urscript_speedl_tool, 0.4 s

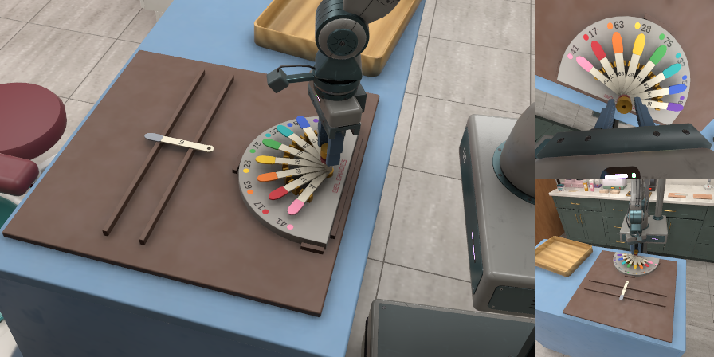R 109 696 749, 1 100 0, -24 0 97, 34. Camera 1657, 1 71 70, 100 -2 0

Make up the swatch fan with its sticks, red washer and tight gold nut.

speedl(in_tool([0.000, -0.001, 0.000, 0.00, 0.00, -1.95]), a=5)
rq_move(176)
